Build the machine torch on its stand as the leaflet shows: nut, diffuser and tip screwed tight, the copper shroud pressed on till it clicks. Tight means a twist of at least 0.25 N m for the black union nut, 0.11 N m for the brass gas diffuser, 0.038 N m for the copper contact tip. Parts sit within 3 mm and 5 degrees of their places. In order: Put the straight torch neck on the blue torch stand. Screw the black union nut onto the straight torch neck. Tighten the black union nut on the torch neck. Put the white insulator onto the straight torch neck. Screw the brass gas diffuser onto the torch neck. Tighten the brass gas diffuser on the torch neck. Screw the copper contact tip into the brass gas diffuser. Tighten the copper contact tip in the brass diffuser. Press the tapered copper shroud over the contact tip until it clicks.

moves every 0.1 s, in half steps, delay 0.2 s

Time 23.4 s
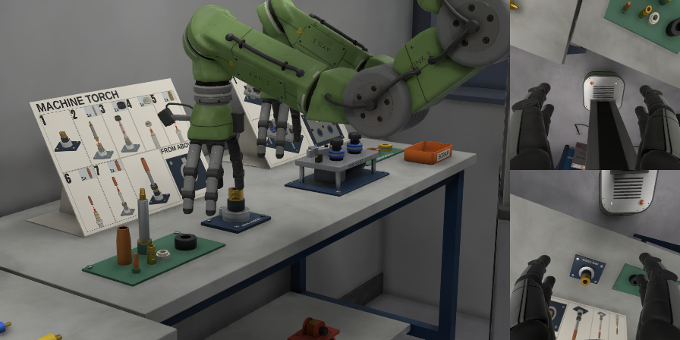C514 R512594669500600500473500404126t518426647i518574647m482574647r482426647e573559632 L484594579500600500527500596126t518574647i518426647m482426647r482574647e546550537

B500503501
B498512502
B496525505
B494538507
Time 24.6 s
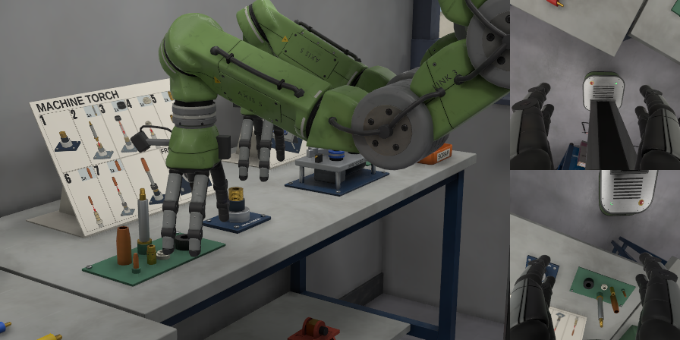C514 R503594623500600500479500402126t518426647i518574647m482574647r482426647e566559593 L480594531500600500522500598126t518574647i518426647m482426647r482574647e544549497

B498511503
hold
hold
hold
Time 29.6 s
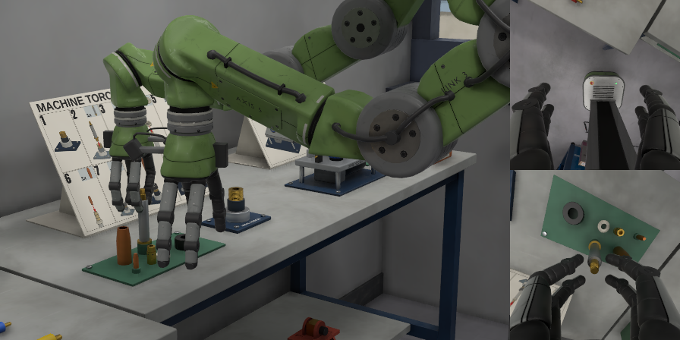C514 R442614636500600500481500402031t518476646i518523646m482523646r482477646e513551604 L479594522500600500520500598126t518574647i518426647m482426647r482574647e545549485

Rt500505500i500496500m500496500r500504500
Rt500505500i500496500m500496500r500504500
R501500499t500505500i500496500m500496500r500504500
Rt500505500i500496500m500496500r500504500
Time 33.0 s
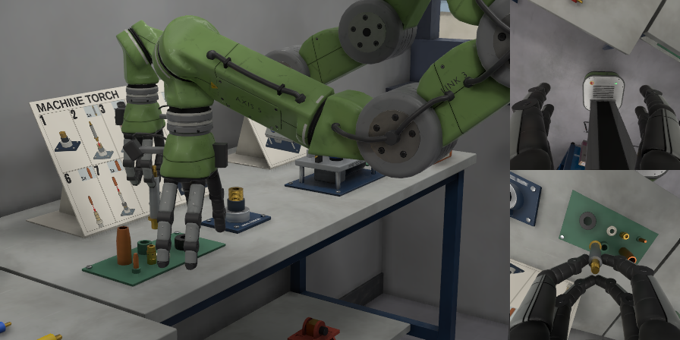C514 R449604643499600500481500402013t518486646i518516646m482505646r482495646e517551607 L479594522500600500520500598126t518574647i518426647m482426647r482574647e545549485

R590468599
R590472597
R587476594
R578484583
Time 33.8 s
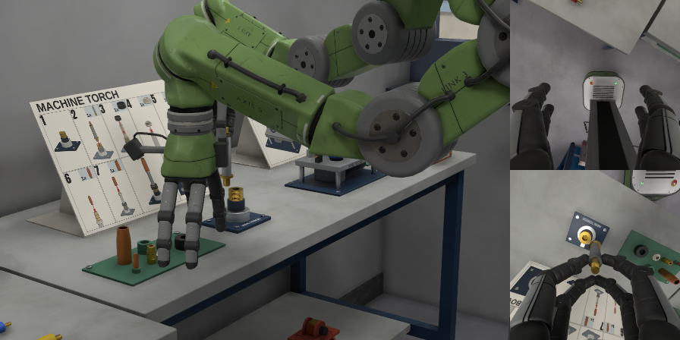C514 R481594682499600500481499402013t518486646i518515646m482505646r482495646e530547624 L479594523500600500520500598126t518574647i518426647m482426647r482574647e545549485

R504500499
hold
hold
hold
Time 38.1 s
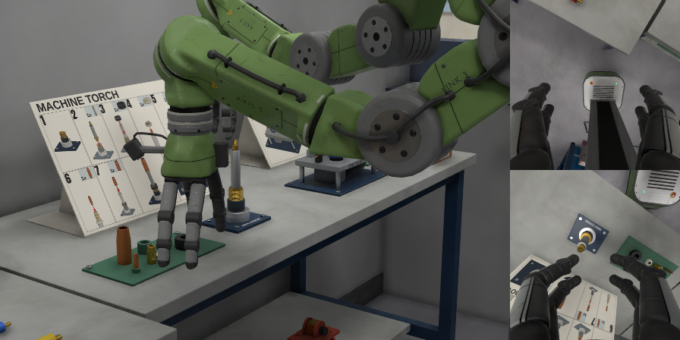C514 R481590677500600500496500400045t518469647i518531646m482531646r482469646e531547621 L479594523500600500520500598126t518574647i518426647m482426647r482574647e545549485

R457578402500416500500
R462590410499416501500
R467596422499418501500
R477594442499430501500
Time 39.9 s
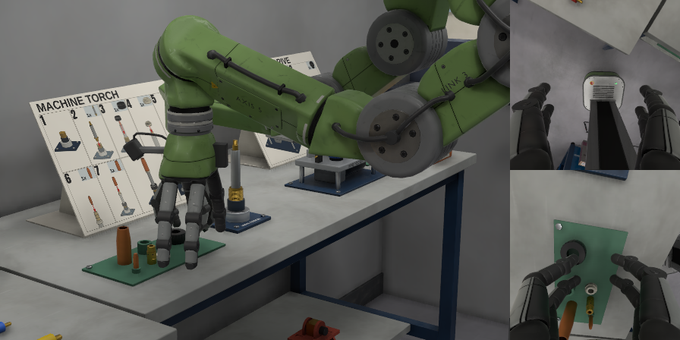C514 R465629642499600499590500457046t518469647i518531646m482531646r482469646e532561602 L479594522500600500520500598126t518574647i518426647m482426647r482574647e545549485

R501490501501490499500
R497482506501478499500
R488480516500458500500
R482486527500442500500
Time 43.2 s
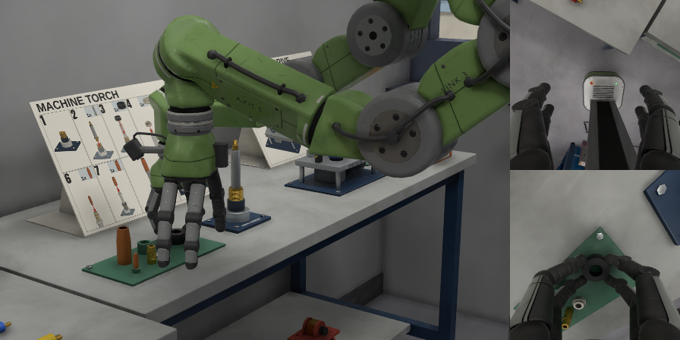C514 R460634651500600499598501522025t519481647i518523646m482522647r482480646e523555609 L479594522500600500520500598126t518574647i518426647m482426647r482574647e545549485

Rt500512497i500487496m500484495r500512496
Rt500514496i500482494m500482494r500516494
Ri500484494
hold
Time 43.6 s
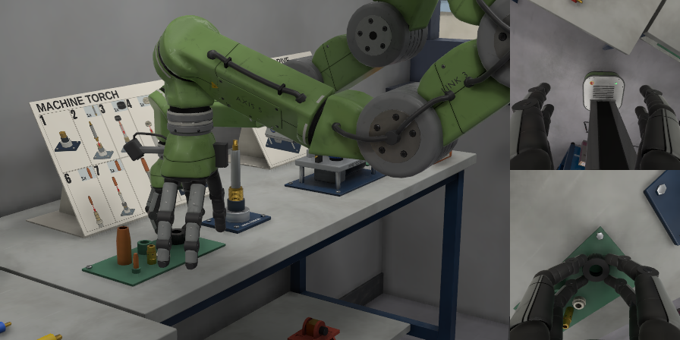C514 R460634651500600499598501522022t519483647i518521646m482520647r482482646e523555609 L479594522500600500520500598126t518574647i518426647m482426647r482574647e545549485

hold
R501484499
R501464499
R504438502500494500500
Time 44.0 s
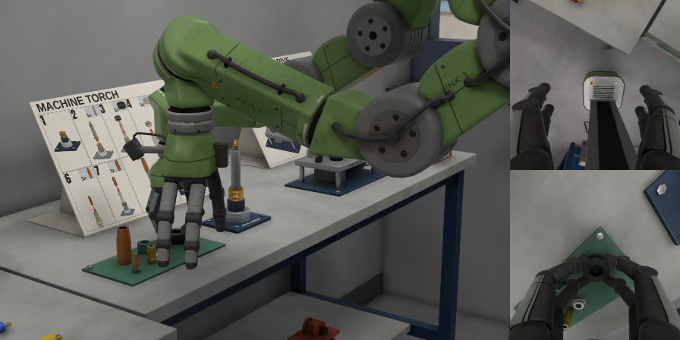C514 R460634651500600499598501522020t519484646i518520646m482520646r482483646e523555609 L479594522500600500520500598126t518574647i518426647m482426647r482574647e545549485

R507416505501488499500t499512495i500484494m500483494r500515494
R515392513500480500500t499513494i500482493m500481492r500517492
R524376524499472499500t499515493i500480492m500479491r500519491
R538376542499468499500t499516493i500479491m500478491r500520491
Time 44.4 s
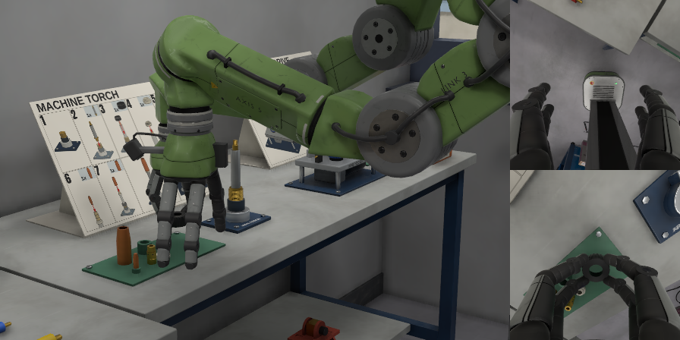C514 R460623651499600500597500526020t519484646i518520646m482519646r482483646e525554608 L479594522500600500520500598126t518574647i518426647m482426647r482574647e545549485

R551386556499466499500r500519492
R569404573499464499500
R576424585500466497500
R582448590500468497500
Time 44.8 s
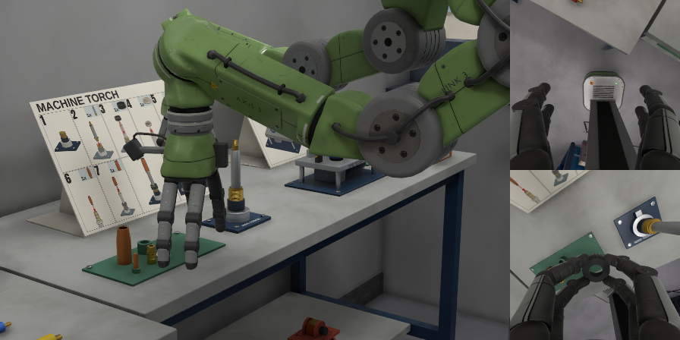C514 R467598659499600500589501546019t520485646i518520646m482519646r482484645e528547612 L479594522500600500520500598126t518574647i518426647m482426647r482574647e545549485

R579470588501470499500
R567494571500474500500
R548510551500480500500
R527530524501486499500t498513495i501483494m501482493r501515494
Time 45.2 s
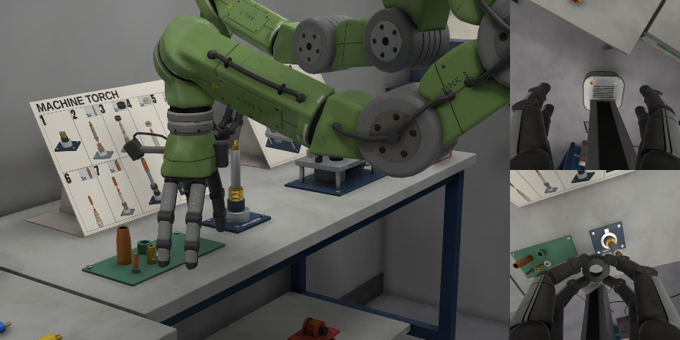C514 R483587678499600500575501566019t520485646i518520646m482519646r482484645e533539620 L479594523500600500520500598126t518574647i518426647m482426647r482574647e545549485

R511542506501490499500t498511496i501486495m501485495r501512496
R503544497501492499500i501484494m501484494r501513495
R500534497t499512495i501484495m501484494r501513495
R500520497t499512495i501486495m501485494r501512495
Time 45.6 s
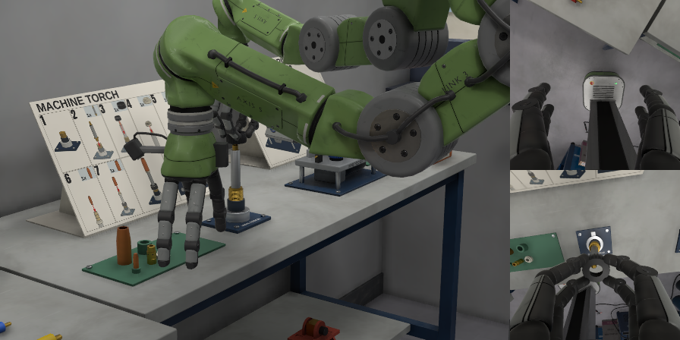C514 R489593685500600499567501574020t519484646i518520646m482519646r482484645e535540624 L479594523500600500520500598126t518574647i518426647m482426647r482574647e545549485

Ri501486495m501485494r501512495
Ri501485495m501485495r501512496
hold
hold
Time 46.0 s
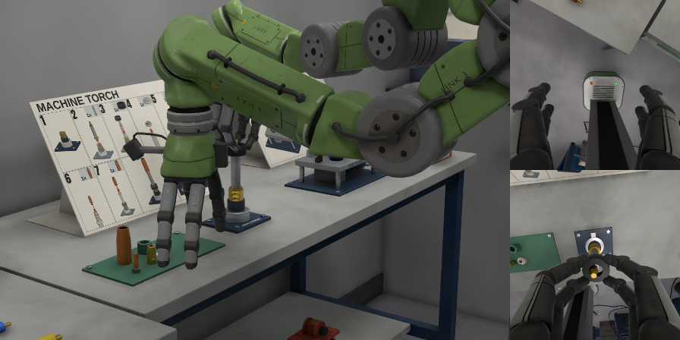C514 R489598685500600500566500575020t519484646i518520646m482519646r482483646e535542623 L479594522500600500520500598126t518574647i518426647m482426647r482574647e545549485

Ri501486495m501485495r501513495
R502496496i501486495m501485494r501513495
Ri501485495m501485494r501513495
Ri501485495m501485495r501512496
Ri501485495m501485495r501512496
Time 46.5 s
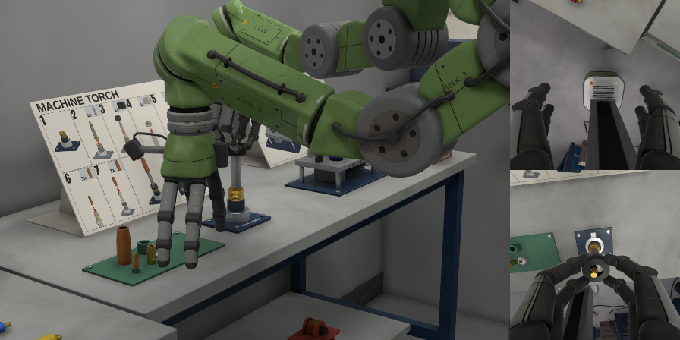C514 R489598685500600500566500575020t519484646i518520646m482519646r482483646e535542623 L479594523500600500520500598126t518574647i518426647m482426647r482574647e545549485

Ri501486495m501485495r501512496
Ri501486495m501485495r501512496
R502498496i501486495m501485495r501512496
R500500494i501486495m501485495r501512496
R497504494i502486495m502485495r502512496
R499506496i502486495m502485495r502512496
R500510497i502486495m502485495r502512496
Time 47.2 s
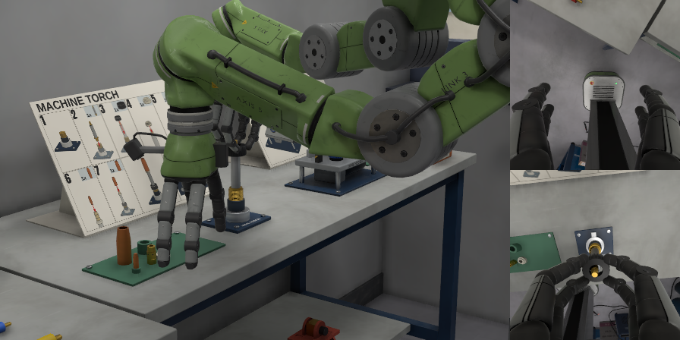C514 R489598684500600500566500575020t519484646i518520646m482519646r482483646e535542623 L479594523500600500520500598126t518574647i518426647m482426647r482574647e545549485

R503516497i502486495m502485495r502512496
R503526497i502486495m502485495r502512496
R501536499i502486495m502485495r502512496
R500544497i502486495m502485495r502512496
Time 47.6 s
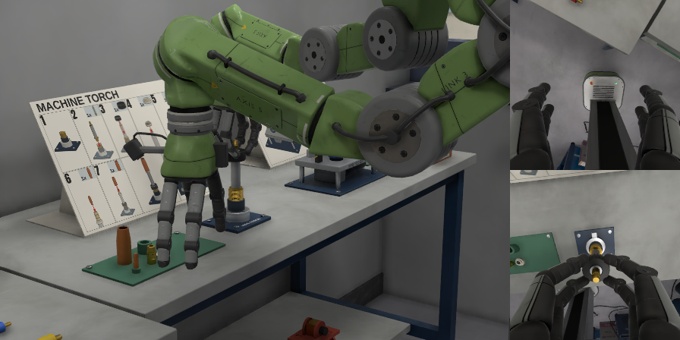C514 R489601684500600500566500575020t519484646i518520646m482519646r482483646e535543623 L479594523500600500520500598126t518574647i518426647m482426647r482574647e545549485

R500546497t498513494i502484494m502484494r502514495
R502544496t498514494i502482494m502481493r502516494
R503538497t499516493i502480493m502479492r502518493
R503532497t499517492i502479491m502478491r502519492
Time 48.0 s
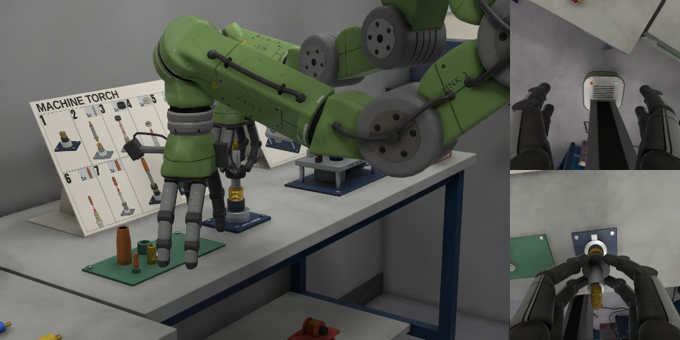C514 R488611684500600499566500575020t519484646i518520646m482520646r482484646e535547623 L479594523500600500520500598126t518574647i518426647m482426647r482574647e545549485

R501524499i502479491m502478491r502518492
R500514497t498512495i502486495m502485495r502511496
Ri502486495m502485495r502511496
Ri502485495m502484494r502513495
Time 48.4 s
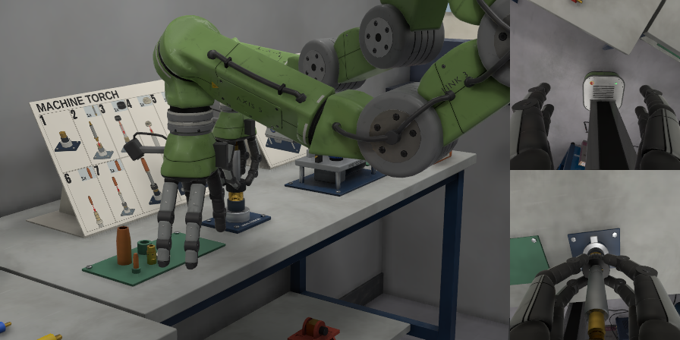C514 R488618684500600499566500575019t519485646i518520646m482519646r482484646e535549623 L479594523500600500520500598126t518574647i518426647m482426647r482574647e545549485

Ri502486495m502484494r502512496
R503500497i502486495m502484495r502512496
R503500497501514501500t499514494i502482494m502481493r502515494
R501500499500542500500t499516493i502480492m502478491r502517493
R501500499500574500500i502479492m502478491r502518493
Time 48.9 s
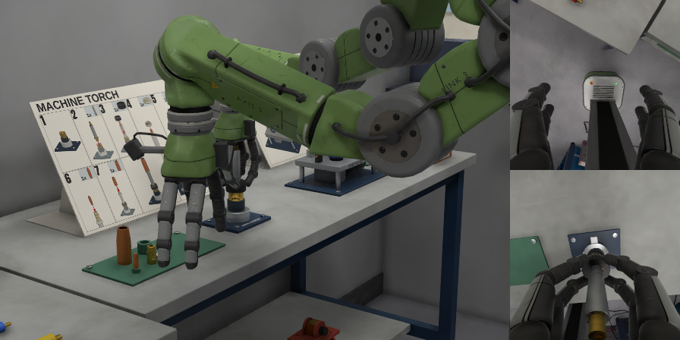C514 R488618684500600500566500575019t519484646i518520646m482520646r482484646e535549623 L479594522500600500520500598126t518574647i518426647m482426647r482574647e545549485

R501500499500602500500t499514494i502482494m502481493r502515495
R501500499500616500500t498516493i502480492m502479492r502517493
R501500499500622500500i502479492m502478491r502518493
R503500497500624500500i502479492m502478491r502518493
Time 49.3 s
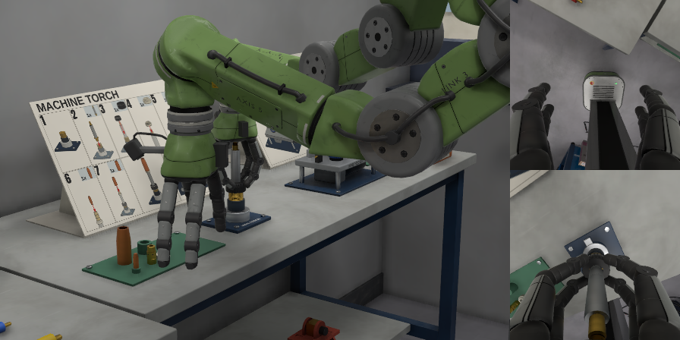C514 R488618685500600500593500536019t519485646i518520646m482519646r482484646e535550623 L479594522500600500520500598126t518574647i518426647m482426647r482574647e545549485

R503500497500624500500i502479492m502478491r502518493
R503500497500624500500t499517492i502480492m502478491r502518492
R503498497500622500500i502480492m502478491r502518493
R503498497500622500500i502480492m502478491r502518493
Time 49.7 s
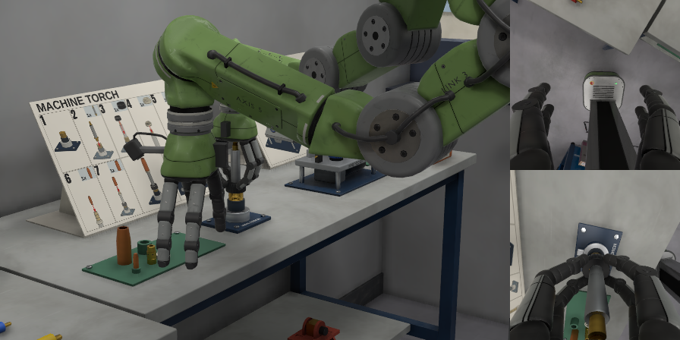C514 R488618685500600500587500451019t519484646i518520646m482519646r482484646e535552623 L479594523500600500520500598126t518574647i518426647m482426647r482574647e545549485

R503498497500624500500i502479492m502478491r502518493
R504498496500622500500i502479492m502478491r502518492
R504498496499622501500i502479492m502478491r502518492
R504498496499624501500i502480492m502478491r502518493
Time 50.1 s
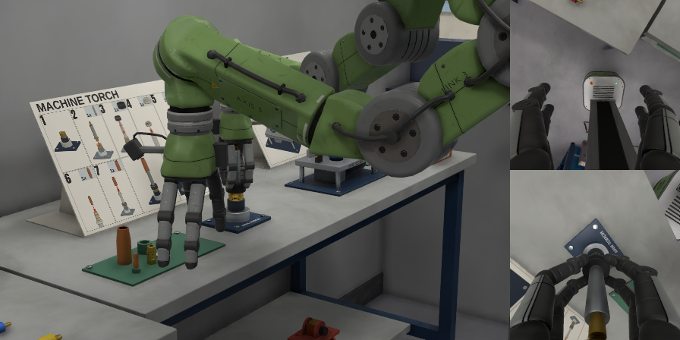C514 R489618685500600500517500401019t519485646i518520646m482519646r482484646e535554623 L479594523500600500520500598126t518574647i518426647m482426647r482574647e545549485

R503498494500624500500i502480492m502478491r502518493
R503498494500622500500i502480492m502478491r502518493
R503498494500622500500i502480492m502478491r503518493
R502498496499624501500i503480492m503478491r503518493
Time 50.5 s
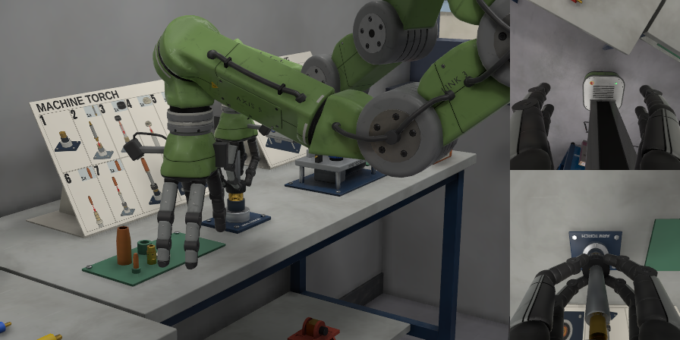C514 R489618685500600500434500425019t519485646i518519646m482519646r482484646e536556623 L479594523500600500520500598126t518574647i518426647m482426647r482574647e545549485

R500498494499622501500i503480492m503478491r503518492
R500498494499622501500i503480492m503478491r503518492
R500498494500622500500i503480492m503478491r503518493
R499498496500616500500i503480492m503478491r503517493
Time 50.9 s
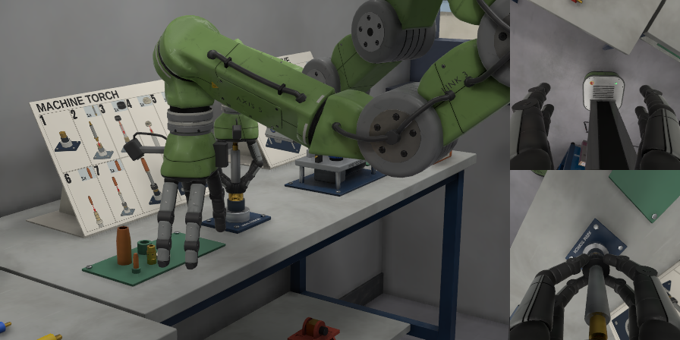C514 R489618685499600500400499503019t519485646i518519646m482519646r482484646e536557622 L479594523500600500520500598126t518574647i518426647m482426647r482574647e545549485

R499498496500602500500i503480492m503478491r503517493
R500496497499572501500i503480492m503478491r503517493
R500496497499534501500t498516492i503480492m503478491r503517493
R500496497500510500500i503480492m503478491r503518493
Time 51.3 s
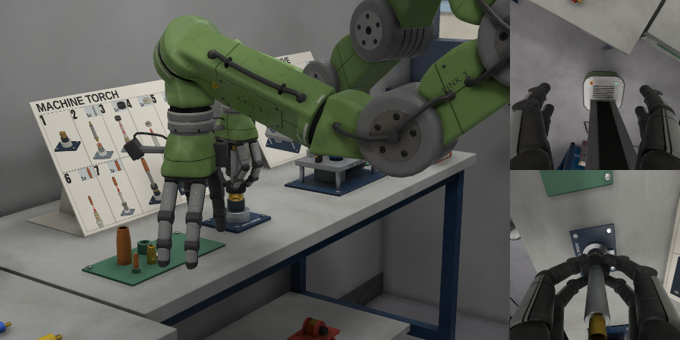C514 R489618684500600500428500569019t519485646i518519646m482519646r482484646e535558622 L479594523500600500520500598126t518574647i518426647m482426647r482574647e545549485

Ri503480492m503478491r503517493
Ri503480492m503478491r503517493
R500498497501498501500t499509497i502489497m502488496r502509497
R500498497500494500500t501500500i500499500m500499500r500501500
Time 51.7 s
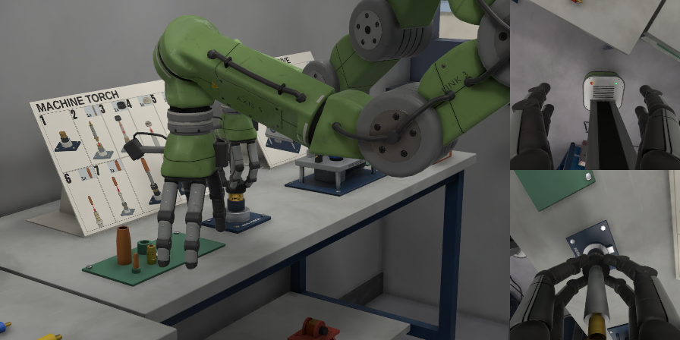C514 R489618684500600500447500585019t519485646i518519646m482519646r482484646e535558622 L479594523500600500520500598126t518574647i518426647m482426647r482574647e545549485

R502496496500484500500t500499500i500501500m500501500r500499500
R500498497500468500500t500499500i500501500m500501500r500499500
R500498497500440500500t499498500i500501500m500502500r500499500
R500498497500406500500t499497500i500502500m500502500r500498500
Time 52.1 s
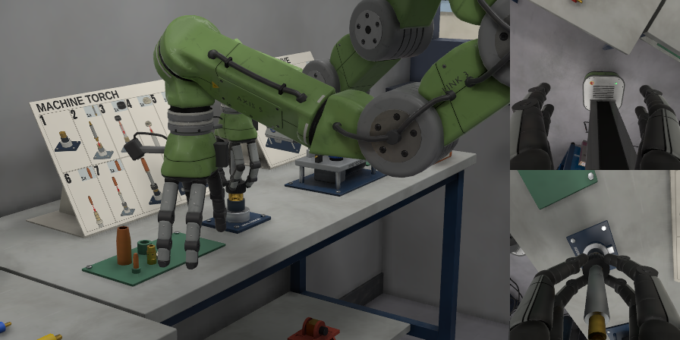C514 R489618684500600500442500582022t520483646i518522646m482521647r482482646e535558622 L480594522500600500520500598126t518574647i518426647m482426647r482574647e545549485

R503498497500384500500t499492500i500506500m500506500r500494500
R501498499500378500500t500492500i500505500m500506500r500493500
R501498499500378500500t500495500i500502500m500504500
R501498499501376501500m500499500r500498500
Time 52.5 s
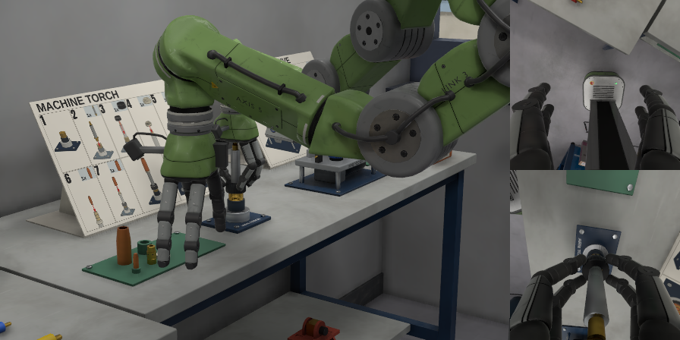C514 R489618684500600500406500534029t519479646i518524647m482525647r482478647e535557622 L479594522500600500520500598126t518574647i518426647m482426647r482574647e545549485

R503498497500376500500m500498500
R501498499500376500500
R501498499500378500500
R501498499501378501500
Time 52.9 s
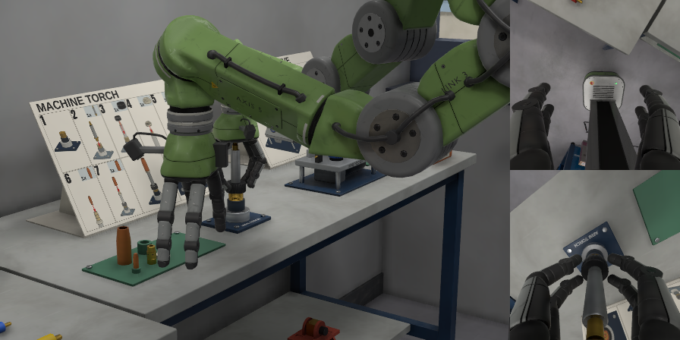C514 R489618684500600500414500448037t519474646i518527647m482527647r482473647e535556622 L479594523500600500520500598126t518574647i518426647m482426647r482574647e545549485

R501496499501376501500
R500498497501376499500
R500498497501376499500
R502498496500376500500
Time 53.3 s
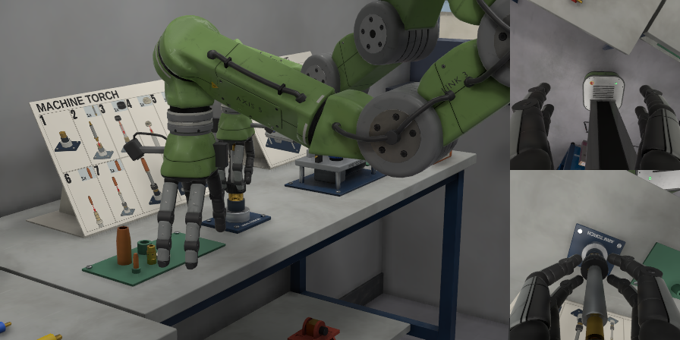C514 R489618685499600500486500401037t519474646i518526647m482526647r482473647e535555623 L479594523500600500520500598126t518574647i518426647m482426647r482574647e545549485

R503496497500376500500
R501498499501376501500
R501498499501376501500
R501498499500378500500
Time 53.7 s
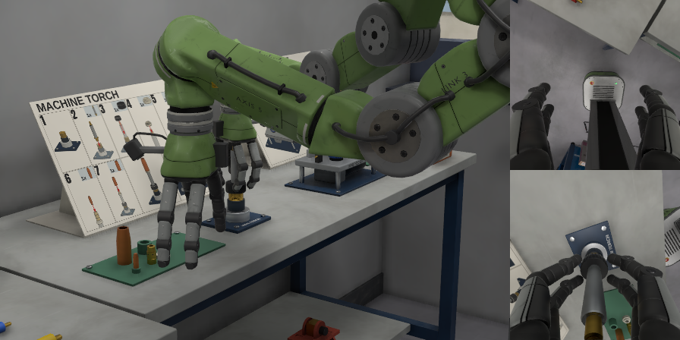C514 R489618684500600500569500427037t519474646i518526647m482526647r482473647e535553623 L479594523500600500520500598126t518574647i518426647m482426647r482574647e545549485

R501496499500378500500
R501498499500376500500e499482501 Le499502501
R501498499501384501500
R502498496501398501500
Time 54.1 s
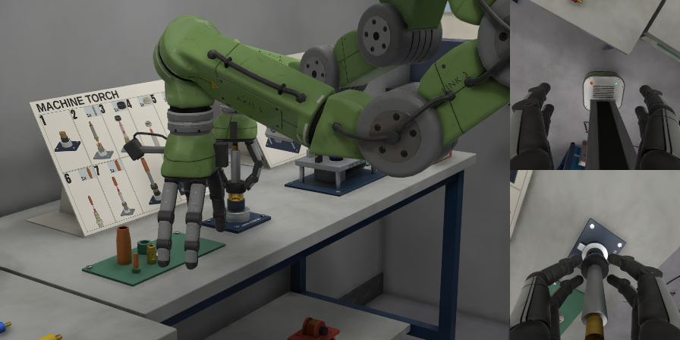C514 R489618685500600500600500508037t519474646i518526647m482526647r482473647e535551623 L479594523500600500520500598126t518574647i518426647m482426647r482574647e545549485

R502498496500428500500
R501496499500466500500
hold
hold
